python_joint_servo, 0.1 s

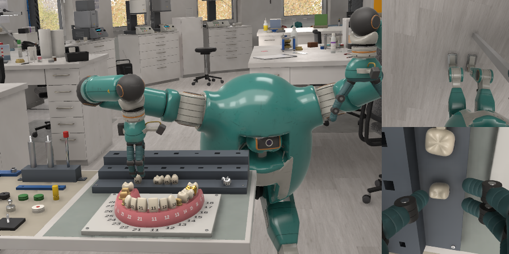R joints 128 105 -82 110 115 -105 42, 406 -385 70, -18 2 -98, 98 -12 -18, 34, tips 0 -26 146, 12 25 147, -12 25 147. L joints 140 70 -67 89 -66 115 -32, 499 199 209, 0 0 -100, 0 -100 0, 126, tips 0 75 145, 12 -74 147, -12 -74 147. Torso joints 314. Base. Camera 1867 -270 510, -97 2 -22, 3 100 -4
right.servo_j([2.237, 1.840, -1.425, 1.924, 2.014, -1.824, 0.736])
right.gripper.move(0.034)
right.move_thumb(0.000, -0.026, 0.146)
right.move_index(0.012, 0.025, 0.147)
right.move_middle(-0.012, 0.025, 0.147)
left.servo_j([2.441, 1.216, -1.168, 1.557, -1.155, 2.014, -0.557])
left.gripper.move(0.126)
left.move_thumb(0.000, 0.075, 0.145)
left.move_index(0.012, -0.074, 0.147)
left.move_middle(-0.012, -0.074, 0.147)
torso.move(0.314)
base.move(0.000, 0.000, 0.000)

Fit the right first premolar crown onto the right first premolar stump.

right.servo_j([2.225, 1.886, -1.425, 1.947, 2.023, -1.824, 0.762])
right.gripper.move(0.033)
right.move_middle(-0.012, 0.024, 0.147)
